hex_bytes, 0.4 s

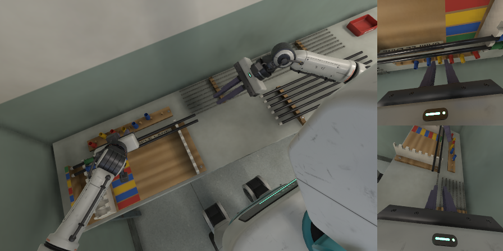R 62 672 386, -72 67 -17, -39 -19 90, 17. L -314 702 258, -26 77 59, -91 0 -41, 28. Base. Camera 775, -7 92 38, 100 8 0

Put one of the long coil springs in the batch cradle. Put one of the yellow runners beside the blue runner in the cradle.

41688D40B78D7D1773DD680080080D800800800C7D800800800
